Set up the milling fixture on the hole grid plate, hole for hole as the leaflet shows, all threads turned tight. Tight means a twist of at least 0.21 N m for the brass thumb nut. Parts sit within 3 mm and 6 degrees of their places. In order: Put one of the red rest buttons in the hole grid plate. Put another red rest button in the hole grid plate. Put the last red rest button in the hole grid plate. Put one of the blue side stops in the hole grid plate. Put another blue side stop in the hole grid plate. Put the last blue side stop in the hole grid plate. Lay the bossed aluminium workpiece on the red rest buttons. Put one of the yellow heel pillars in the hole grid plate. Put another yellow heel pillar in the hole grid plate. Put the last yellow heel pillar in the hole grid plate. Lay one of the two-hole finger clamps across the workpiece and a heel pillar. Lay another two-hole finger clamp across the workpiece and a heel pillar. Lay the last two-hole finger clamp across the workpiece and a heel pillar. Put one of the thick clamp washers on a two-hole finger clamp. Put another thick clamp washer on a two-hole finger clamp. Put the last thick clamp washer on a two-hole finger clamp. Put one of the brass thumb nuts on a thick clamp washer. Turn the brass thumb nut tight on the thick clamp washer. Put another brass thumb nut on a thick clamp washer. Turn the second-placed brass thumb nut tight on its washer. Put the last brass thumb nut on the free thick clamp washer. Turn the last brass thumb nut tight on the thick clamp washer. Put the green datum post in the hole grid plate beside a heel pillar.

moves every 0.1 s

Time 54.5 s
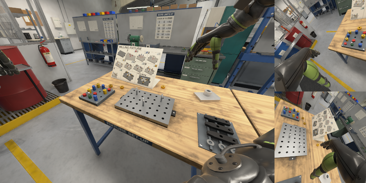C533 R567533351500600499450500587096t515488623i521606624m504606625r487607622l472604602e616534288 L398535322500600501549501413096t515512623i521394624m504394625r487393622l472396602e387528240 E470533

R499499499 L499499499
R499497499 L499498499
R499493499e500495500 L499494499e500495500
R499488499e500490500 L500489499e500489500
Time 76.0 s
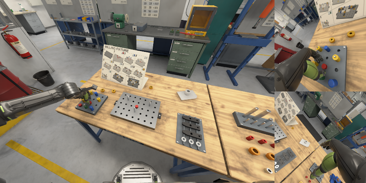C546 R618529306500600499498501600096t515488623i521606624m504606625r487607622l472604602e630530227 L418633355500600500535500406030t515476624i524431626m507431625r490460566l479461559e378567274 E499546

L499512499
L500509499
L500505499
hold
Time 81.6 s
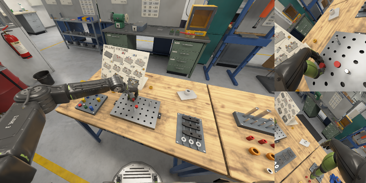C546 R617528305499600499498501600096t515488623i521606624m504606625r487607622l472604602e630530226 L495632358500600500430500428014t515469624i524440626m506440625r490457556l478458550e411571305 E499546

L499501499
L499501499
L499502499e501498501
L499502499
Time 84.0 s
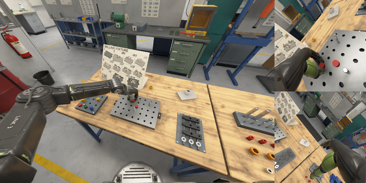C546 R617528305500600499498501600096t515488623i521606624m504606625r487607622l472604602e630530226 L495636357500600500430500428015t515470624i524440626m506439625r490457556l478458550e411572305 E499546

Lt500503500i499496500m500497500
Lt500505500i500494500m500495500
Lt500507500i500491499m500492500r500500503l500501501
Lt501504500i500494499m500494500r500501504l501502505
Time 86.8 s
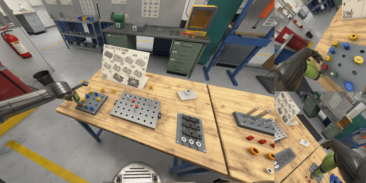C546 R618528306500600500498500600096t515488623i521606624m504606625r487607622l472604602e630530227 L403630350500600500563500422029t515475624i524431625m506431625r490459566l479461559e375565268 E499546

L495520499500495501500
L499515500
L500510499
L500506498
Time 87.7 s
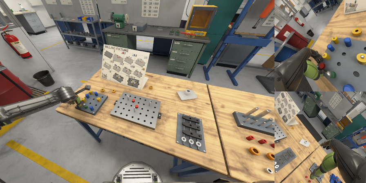C546 R618528306500600499498501600096t515488623i521606624m504606625r487607622l472604602e630530227 L403637350500600500565500424029t515475624i524431625m506431625r490459566l479461559e376568270 E499546

hold
Lt500495500i500504500m500504500
hold
Lt500495500i500504500m500504500
Lt500496500i500504500m500504500
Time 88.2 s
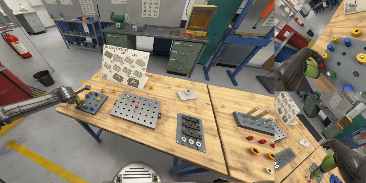C546 R618528306500600499498501600096t515488623i521606624m504606625r487607622l472604602e630530227 L403637350500600500565500424020t515470624i524436625m506435625r490459566l479461559e376568270 E499546

Lt500496500i500504500m500504500
Lt500496500i500504500m500504500
Lt500499500i499500500m501500500
Lt500493498i499502499m500503499r500500499l500500499
Lt501486495i499505498m500505497r500500497l501500497
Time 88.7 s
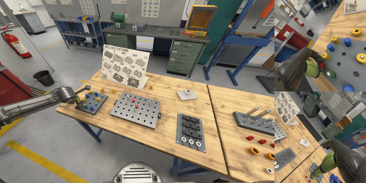C546 R618528306500600499498501600096t515488623i521606624m504606625r487607622l472604602e630530227 L403637350500600500565500424017t515469625i523437625m507437625r490459566l479461559e376568270 E499546

Lt502482494i499508498m499508497
L499496499t501484495i499508498r500500497l501499497
L499491499i499509497m499508497r500500497l501499497
L500484499
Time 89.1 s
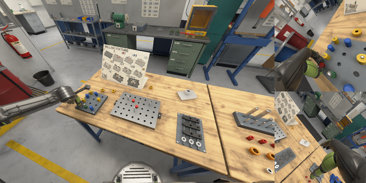C546 R618528306500600499498501600096t515488623i521606624m504606625r487607622l472604602e630530227 L403635350500600500565500424014t515467624i524438625m506438625r491460562l479460556e376567269 E499546

L502476499500502499500r500500497l500500498
L509471499500504499500
L520468500500506500500r499500497l500500498e501488505
L532471500500507500500
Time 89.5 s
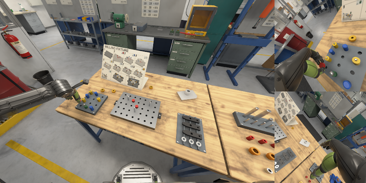C546 R618528306500600499498501600096t515488623i521606624m504606625r487607622l472604602e630530227 L407624350500600500561500421014t515467624i524438625m505438625r490460559l479460553e375563269 E499546

L541478500500508500500
L546487500500508500500r500499498l500499499
L549492500500508500500
L551496500499508500500
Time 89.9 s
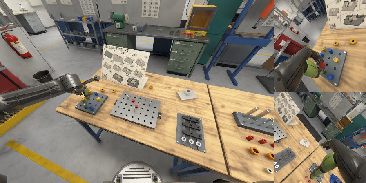C546 R618528306500600499498501600096t515488623i521606624m504606625r487607622l472604602e630529227 L427617350500600501551500414014t515467624i524438625m505438625r490459557l479459552e380563278 E499546

L552498500499509500500e522501530
L552499500500510500500r500498499l500499499e524500529
L552500500501510500500e526503528
L551501500500510499500e528503527
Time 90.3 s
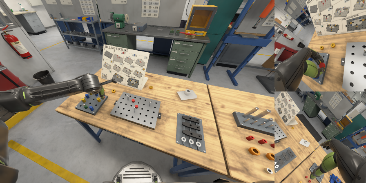C546 R618528306500600499498501600096t515488623i521606624m504606625r487607622l472604602e630530226 L450617350500600500538500407014t515467624i524438625m505438625r490457556l478458551e391564291 E499546

L551500500500510499500
L551499500500510500500
L552499500500510500500
L551499500501510499500e538500522
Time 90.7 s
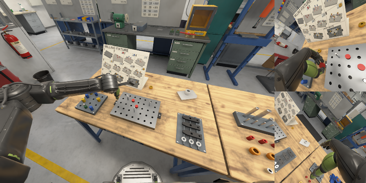C546 R617528305500600499498501600096t515488623i521606624m504606625r487607622l472604602e630529226 L474617350500600500523500403014t515467624i524438625m505438625r490457556l478458551e405565302 E499546

L551500500501509499500
L551500500500508500500
L550502499500507500500
L548504500501506499500e541503512
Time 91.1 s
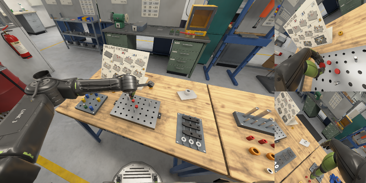C546 R617528305500600499498501600096t515488623i521606624m504606625r487607622l472604602e629529226 L497618350500600500511500401014t515467624i524439625m505438625r490457556l478458551e423566310 E499546

L545508500501506499500
L537512500500506500500
L524517499500505500500
L511518499501503499500
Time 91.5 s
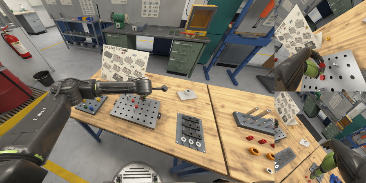C546 R617528305499600499498501600096t515488623i521606624m504606625r487607622l472604602e629529226 L513624351500600500502500400014t515467624i524439625m505438625r490457556l478458551e436570313 E499546

L502516499
L499512499
L499508499
L499504499
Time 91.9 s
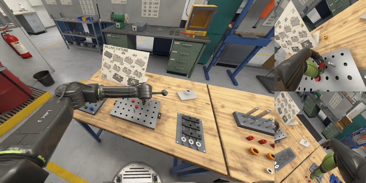C546 R617528305500600499498501600096t515488623i521606624m504606625r487607622l472604602e629529226 L514630351500600500501500400014t515467624i524439625m505438625r490457556l478458551e438573312 E499546

hold
hold
hold
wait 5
L500499498
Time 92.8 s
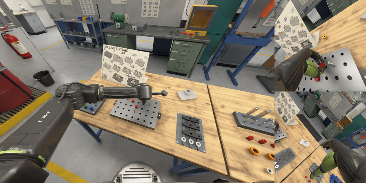C546 R617528305499600499498501600096t515488623i521606624m504606625r487607622l472604602e629529226 L514631351500600500501500400014t515467624i524439625m505438625r490457556l478458551e437574312 E499546

L500501498
L500502498
L499502499
L499501499
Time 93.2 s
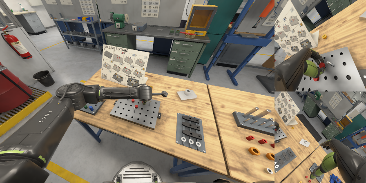C546 R617528305499600499498501600096t515488623i521606624m504606625r487607622l472604602e629529226 L514632350500600500501500400014t515467624i524439625m505438625r490457556l478458551e438574312 E499546

L499501499
L499501499
L499501499
L499501499e502497501
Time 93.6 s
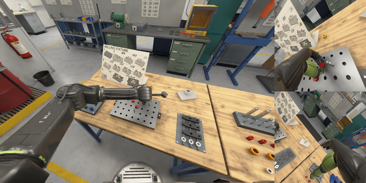C546 R617528305500600499498501600096t515488623i521606624m504606625r487607622l472604602e629529226 L514633350500600500501500400014t515467624i524439625m505438625r490457556l478458551e438575312 E499546

L499502499
L499502499
L499504499
L499504499
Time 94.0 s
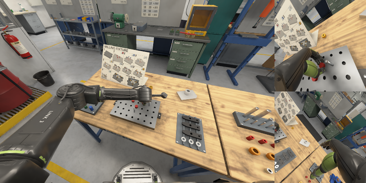C546 R617528305499600499498501600096t515488623i521606624m504606625r487607622l472604602e629529226 L514634350500600500501500400014t515467624i524439625m505438625r490457556l478458551e438575312 E499546

L499504499
L499503499t502484495i498509497m501507497
hold
hold
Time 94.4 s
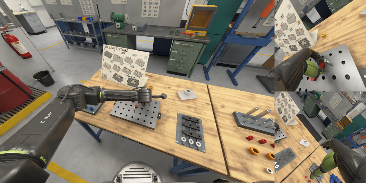C546 R617528305500600500498500600096t515488623i521606624m504606625r487607622l472604602e629529226 L514636350500600500501500400014t515467624i524439625m506438625r490457556l478458551e438576312 E499546

hold
Lt501492498i499504499m500503499
Lt499500500i500500501m499500500
Lt500502500i500498500m500498500
Lt500504500i500496500m500496500
Lt500506499i500494499m500493500r500501502l500501501
Lt500506500i500494500m500494500r500503503l501502505
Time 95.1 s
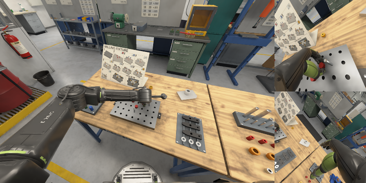C546 R617528306499600499498501600096t515488623i521606624m504606625r487607622l472604602e629529226 L514636350500600500501500400022t515472624i524434625m506434625r490457556l478458551e438576312 E499546

Lt500504500i500497500m500497500r500502506l500501504
Lt500501500r500501504l501502504
L499494499l500501504
L499485500r500499504l501501504
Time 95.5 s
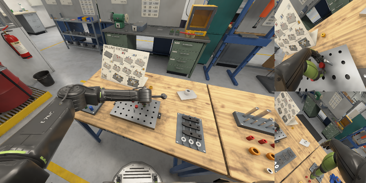C546 R617528305499600499498501600096t515488623i521606624m504606625r487607622l472604602e629529226 L514635350500600500501500400029t515475624i524431625m506431625r490460561l479461556e438576312 E499546

L493479499
L483479497500501501500r500500502
L470482495r500500502l500500501
L458485495499501500500r500501501e459489493
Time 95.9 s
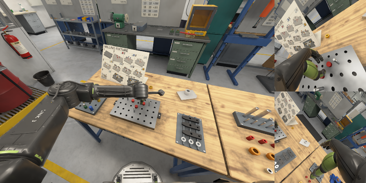C546 R617528305499600499498501600096t515488623i521606624m504606625r487607622l472604602e629529226 L507627350500600501501501400029t515475624i524431625m506431625r490459565l479461559e430571311 E499546

L449490494e451489488
L446493493500501500500e449491483
L445495493500502500500e450494478
L445495493499502500500e451492474
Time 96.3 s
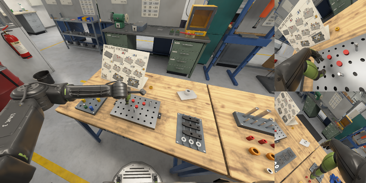C546 R617528305499600500498500600096t515488623i521606624m504606625r487607622l472604602e630530226 L484624347500600500498500400029t515475624i524431625m506431625r490460566l479461560e408568304 E499546

L445495493499502500500
L445495493500502500500
L444495493500502500500
L444496493
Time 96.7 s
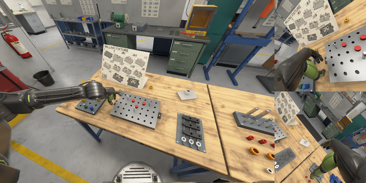C546 R617528305499600500498500600096t515488623i521606624m504606625r487607622l472604602e630529226 L460622345500600500495500400029t515475624i524431625m506431625r490460566l479461560e388565288 E499546

L445497493500501499500e465491456
L446498493e471489457
L449500494499501500500e477494460
L453505494499502500500e482499463
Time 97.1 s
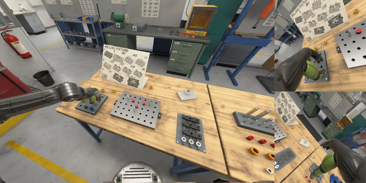C546 R618528306499600499498500600096t515488623i521606624m504606625r487607622l472604602e630530227 L437622343500600500494500400029t515475624i524431625m506431625r490460566l479461560e375562270 E499546

L464510495e489499474
L480515497
L492517499
L498518499
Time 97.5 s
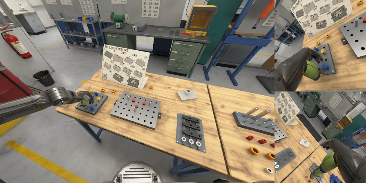C546 R618528306500600500498500600096t515488623i521606624m504606625r487607622l472604602e630530227 L426628342500600500492500400029t515475624i524431625m506431625r490460566l479461560e372562263 E499546

L500514499
L500509499
L499505499
hold
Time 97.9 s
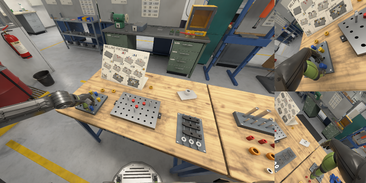C546 R618528306500600499498501600096t515488623i521606624m504606625r487607622l472604602e630530227 L426633341500600500492500400029t515475624i524431625m506431625r490460566l479461560e372564263 E499546

hold
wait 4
Lt500496500i500504500m500504500
hold
Li500504500
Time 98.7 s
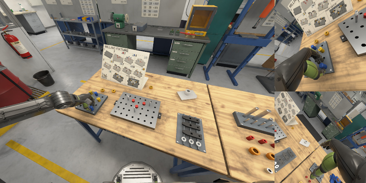C546 R618528306500600500498500600096t515488623i521606624m504606625r487607622l472604602e630530227 L426633342500600500492500400022t515472624i524435625m506434625r490460566l479461560e372564263 E499546

Lt500497500i500504500m500504500
Lt500497500i500504500
Lt500497500i500504500m500504500
Lt500497500i500504500m500504500
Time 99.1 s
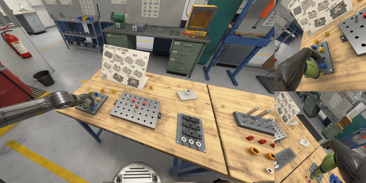C546 R618528306500600500498500600096t515488623i521606624m504606625r487607622l472604602e630530227 L426633342500600500492500400016t515469624i524439625m506438625r490460566l479461560e372564263 E499546

Lt500502500i499505500m500504500
Lt499500500i499500500m500499500
Lt501492498i499503499m500502499l500500499
Lt502482495i499505498m500504498r500500497l501500497
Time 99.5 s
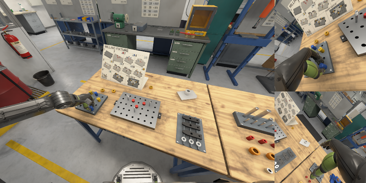C546 R618528306500600499498500600096t515488623i521606624m504606625r487607622l472604602e630530227 L426633342500600500492500400014t515469624i524440625m506439625r490460565l479461559e372564263 E499546

Lt502479493i499508497m500508496
L500497500t502482494i498509497r500500497
L500492500t502482494i498511496m499510496r500500497l501500497
L502484500
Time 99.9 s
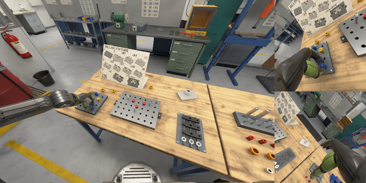C546 R618528306500600499498501600096t515488623i521606624m504606625r487607622l472604602e630530227 L426630342500600500493500400012t515467624i524440625m506440624r491460561l479461555e372563263 E499546

L504478501501500501500r500500497
L513475504m500508497r499500497l500500498
L526475508
L536479512
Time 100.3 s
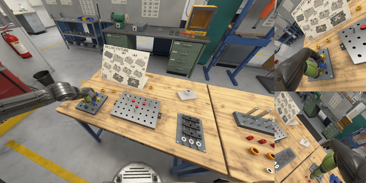C546 R618528306500600500498500600096t515488623i521606624m504606625r487607622l472604602e630530227 L435620345500600500493500400011t515467624i524441625m506440625r490460558l479461553e374562268 E499546

L543483516r500499498l500499499e520496539
L546487517e525494542
L547489516
L548490516r500499499l500499499
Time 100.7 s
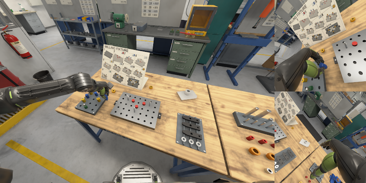C546 R617528306500600499498501600096t515488623i521606624m504606625r487607622l472604602e630530226 L455615352500600500492500400011t515467624i524441625m506440625r490459557l479460552e385560285 E499546

L549491516
L548491516
L548491516r500498499l500499499e541496532
L548494516e543496529
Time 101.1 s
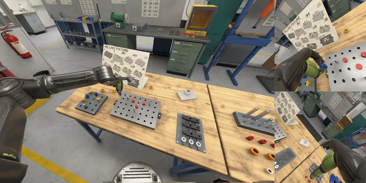C546 R617528305500600499498501600096t515488623i521606624m504606625r487607622l472604602e630530226 L477612359500600500493500400011t515467624i524441625m506440625r490458556l478459551e402560301 E499546

L546497516e544499525
L543502515e542504520
L539509513e540506516
L529518510
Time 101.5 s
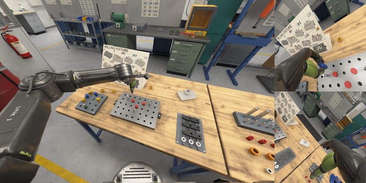C546 R617528305500600499498501600096t515488623i521606624m504606625r487607622l472604602e629530226 L496615365499600499493499400011t515467624i524441625m506440625r490457556l478458551e420561310 E499546

L516524505
L506523502
L501518500
L499512499
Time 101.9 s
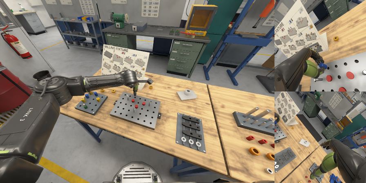C546 R617528305500600499498501600096t515488623i521606624m504606625r487607622l472604602e629529226 L499625367500600500493500400011t515467624i524441625m506440625r490457556l478458551e426566311 E499546

L498508498
L499504499
hold
hold
hold
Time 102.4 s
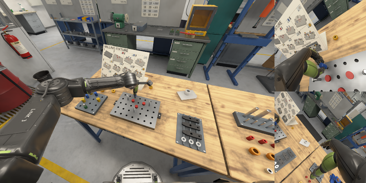C546 R617528305499600499498500600096t515488623i521606624m504606625r487607622l472604602e629530226 L499627367500600500493500400011t515467624i524441625m506440625r490457556l478458551e426568311 E499546

hold
hold
L498498499
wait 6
L499499498i498510497m499509496
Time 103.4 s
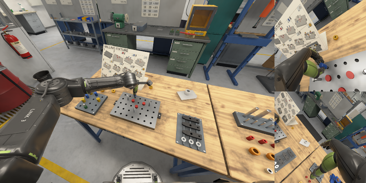C546 R617528305499600499498501600096t515488623i521606624m504606625r487607622l472604602e629530226 L499627367500600500493500400011t515467624i524441625m506440625r490457556l478458551e426568311 E499546

L500501498
L500502499
L499502499
L499501499
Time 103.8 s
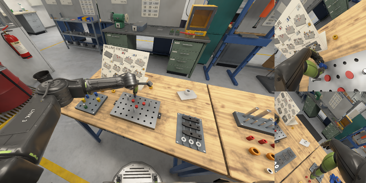C546 R617528305499600499498501600096t515488623i521606624m504606625r487607622l472604602e629530226 L499628367500600500493500400011t515467624i524441626m505441625r490457556l478458551e426569311 E499546

L499501499
L499501499
L499501499
L499501499
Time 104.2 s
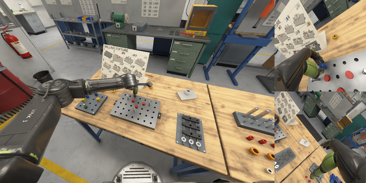C546 R617528305499600499498501600096t515488623i521606624m504606625r487607622l472604602e629530226 L499629367500600500493500400011t515467624i524441626m505441625r490457556l478458551e426569311 E499546

L499502499
L499502499
L499503499t501483494i498510496
L499504499
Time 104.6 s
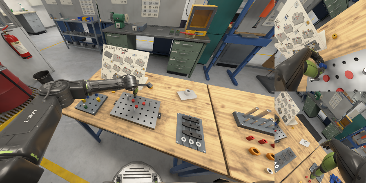C546 R617528305499600499498501600096t515488623i521606624m504606625r487607622l472604602e629530226 L499631367500600500493500400011t515467624i524441625m505441625r490457556l478458551e426570311 E499546

L499504499
L499503499
hold
hold
hold
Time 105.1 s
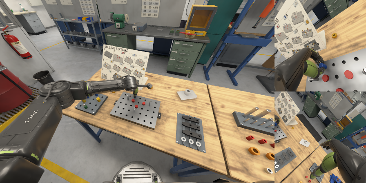C546 R617528306499600499498500600096t515488623i521606624m504606625r487607622l472604602e629530227 L499631367500600500493500400011t515467624i524442625m505441625r490457556l478458551e426571311 E499546

Lt501491497i499504498m500504498
Lt500499500i500499500m500500501
Lt500502500i500498500m500498500
Lt500504500i500496500m500495500
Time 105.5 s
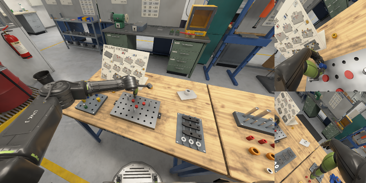C546 R617528306499600499498501600096t515488623i521606624m504606625r487607622l472604602e629529226 L499632367500600500493500400015t514470624i524440625m505439625r490457556l478458551e426571311 E499546

Lt500506500i500492500m500493500r500501502l500501501
Lt501506500i500492500m501493500r500503503l501502505
Lt501502500i500495500r500502506l500501504
Lr500501504l501502504
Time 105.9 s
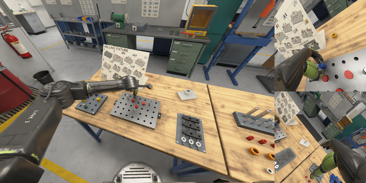C546 R617528305500600499498500600096t515488623i521606624m504606625r487607622l472604602e629529226 L499632367500600500493500400028t515475624i524432625m506432625r490460560l478460555e427571310 E499546

L499493499r500500503l500501504
L499484499r500500502l501501504e500489502
L495477499r500500502l500499503e495485501
L487475500500501500500r500500502l501500502e489486499
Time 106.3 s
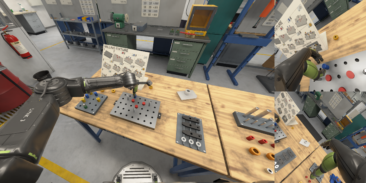C546 R617528305499600499498501600096t515488623i521606624m504606625r487607622l472604602e629529226 L497625367500600500492500400027t515474624i524432625m506432625r490460563l479461559e425567311 E499546

L475478501500502500500r500500502l500500501e479488495
L461483502r500500502e469490490
L451489503500501500500r500500502e463494485
L447494503500502500500e462495482
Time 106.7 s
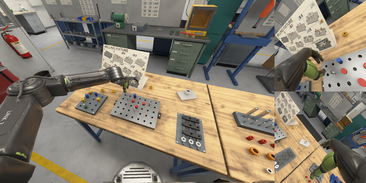C546 R617528305499600500498500600096t515488623i521606624m504606625r487607622l472604602e630530226 L480619368500600500490500401027t515474624i524432625m506432625r490460566l479461560e412563306 E499546

L445498503
L444499503500502499500
L445499504500502499500
L444500504499502500500e472497477
